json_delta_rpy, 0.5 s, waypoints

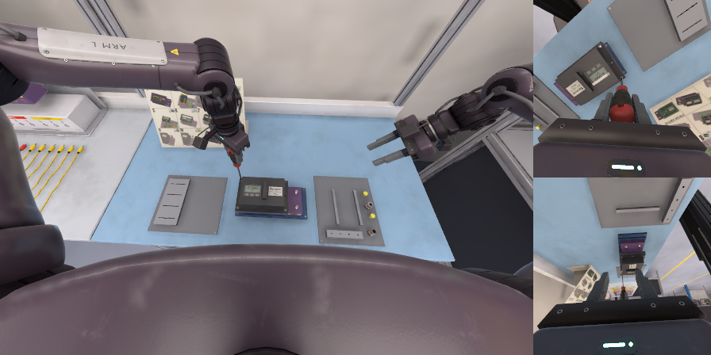R 447 -326 263, 0 67 -75, -100 0 1, 48. L 463 101 231, 0 0 -100, 67 74 0, 33. Base. Head 0 60. Camera 123 -2 693, 49 0 -87, 0 -100 0

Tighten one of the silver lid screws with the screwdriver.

{"right": {"position": {"x": -0.2, "y": 0.0, "z": -0.4}}, "left": {"position": {"x": -0.5, "y": -0.4, "z": -8.0}, "rotation": {"roll": -0.1, "pitch": 0.1, "yaw": 26.1}, "grip": 0.00}}
